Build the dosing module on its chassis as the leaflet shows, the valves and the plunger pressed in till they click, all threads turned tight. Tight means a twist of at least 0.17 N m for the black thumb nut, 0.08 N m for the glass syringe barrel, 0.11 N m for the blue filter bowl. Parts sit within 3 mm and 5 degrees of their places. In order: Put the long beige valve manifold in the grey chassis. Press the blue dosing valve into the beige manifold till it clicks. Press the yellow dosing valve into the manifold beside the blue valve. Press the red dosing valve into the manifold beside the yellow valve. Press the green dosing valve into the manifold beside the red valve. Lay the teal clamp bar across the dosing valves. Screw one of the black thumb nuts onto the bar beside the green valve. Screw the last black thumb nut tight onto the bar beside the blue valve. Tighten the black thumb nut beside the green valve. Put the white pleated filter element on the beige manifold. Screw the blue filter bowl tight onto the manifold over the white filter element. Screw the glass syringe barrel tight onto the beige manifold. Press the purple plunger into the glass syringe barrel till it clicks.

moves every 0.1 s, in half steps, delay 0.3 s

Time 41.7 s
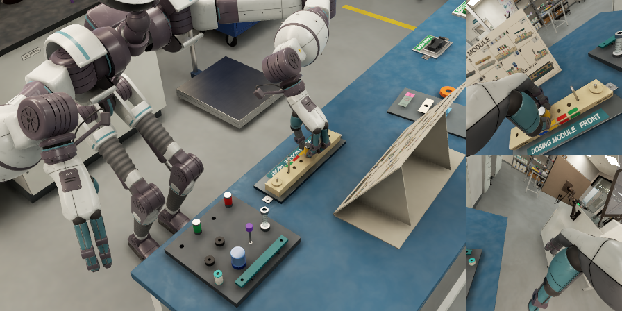C543 R419704414500600500531500405119t521486652i530630654m506630655e318712470 L536762533500600500426500567021t521464652i534423655m508423654e555713661

L500484500
L498468498i500501500
L492454494t500499500
L480450485
L463454473e497472456
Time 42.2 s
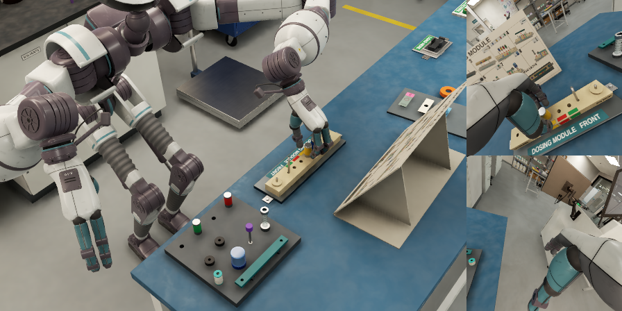C543 R419704414500600500531500405119t521486652i530630654m506630655e318712470 L536759533500600500426500567034t521469653i533415655m508415654e555712660

L445462460e496466440
L428472446502502500500
L418480437
L412490435500502500500e485486401
L412494435e481484403
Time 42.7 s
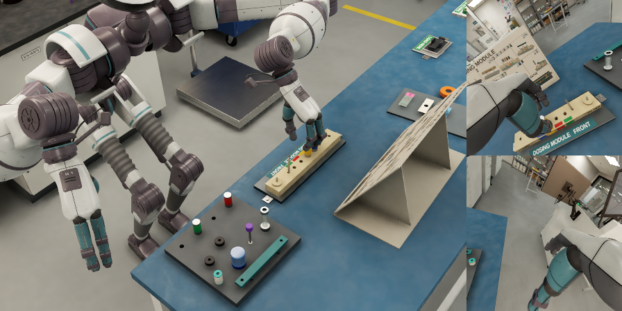C543 R419704414500600500531500405119t521486652i530630654m506630655e318712470 L525748525500600500426500567033t521469653i533415655m508415654e554705648

L412498435500502500500e475488399
L412500435500504500500e471490401
L412504435e467492403
L414508437e465496407
L418514437500502500500e461504407
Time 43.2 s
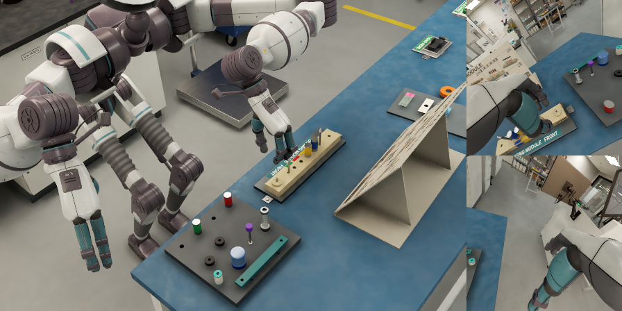C543 R419704414500600500531500405119t521486652i530630654m506630655e318712470 L502746508500600500427500568033t521469653i533415655m508415654e548702622

L426520444e462506419
L437528454e468510435
L453532467e475512453
L473536481
L488530490
